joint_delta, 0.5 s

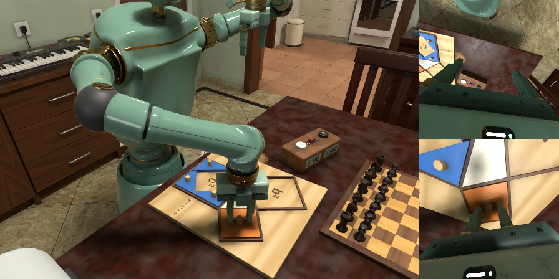R joints 114 37 -114 81 -105 86 -113, 608 -245 44, 0 0 -100, 77 64 0, 33. L joints 128 51 -70 127 -108 140 -148, 358 202 302, 0 0 -100, 0 100 0, 110. Torso joints 190. Base. Camera 869 -690 592, -52 66 -54, 79 61 -1

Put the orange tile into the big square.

R497500500501499497502467 B500500500
